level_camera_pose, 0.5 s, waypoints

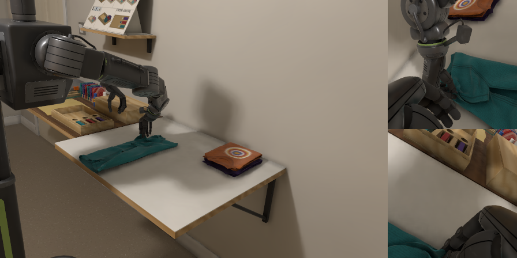R -198 569 1385, -6 98 -18, -56 12 82, 0, tips 13 38 104, 19 45 106, 3 41 106, -10 38 102, -24 40 92. L -316 445 1348, -15 97 -22, -93 -21 -29, 25, tips 13 -21 104, 18 -58 105, 3 -58 105, -10 -58 102, -23 -60 92. Base. Camera 1385, 2 35 94, 100 -7 0
R450642596494598482444512582000t500500500i500500500m500500500r500500500l500500500 L421611587485597478407479471025t500500500i500500500m500500500r500500500l500500500 B500500500

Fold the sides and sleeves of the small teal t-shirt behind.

R456634590493598483444511582000t506539472i496474486m501487492 L421611587485597478407479470025t500501500i500500501m500499500r499501500
